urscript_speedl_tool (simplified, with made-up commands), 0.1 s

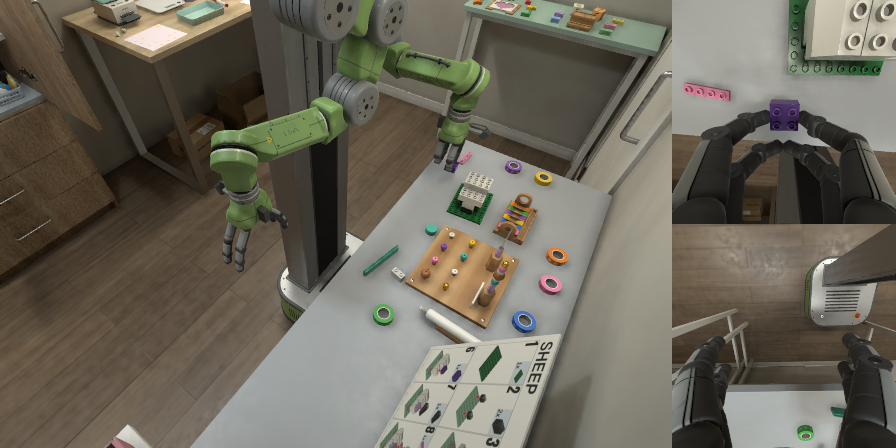R -181 684 530, 0 100 0, 58 0 81, 126, tips 18 -74 147, 18 74 147, -18 74 147, -18 -74 147. L 319 726 855, 0 100 0, -52 0 -85, 26, tips 19 21 147, 18 -21 147, -18 -8 143, -18 7 143. Base. Camera 786, 0 76 65, 100 0 0

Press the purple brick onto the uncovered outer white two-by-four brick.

right: speedl(in_tool([0.000, 0.000, 0.000, 0.00, 0.00, 0.00]), a=5)
right: rq_move(0)
right: set_thumb([0.000, 0.000, 0.000])
right: set_index([0.000, 0.000, 0.000])
right: set_middle([0.000, 0.000, 0.000])
right: set_ring([0.000, 0.000, 0.000])
left: speedl(in_tool([0.017, 0.020, -0.056, 0.00, 0.00, 0.76]), a=5)
left: rq_move(235)
left: set_thumb([0.000, -0.110, -0.080])
left: set_index([0.000, 0.140, -0.120])
left: set_middle([0.000, 0.138, -0.108])
left: set_ring([0.000, -0.138, -0.108])
set_base([0.000, 0.000, 0.00])
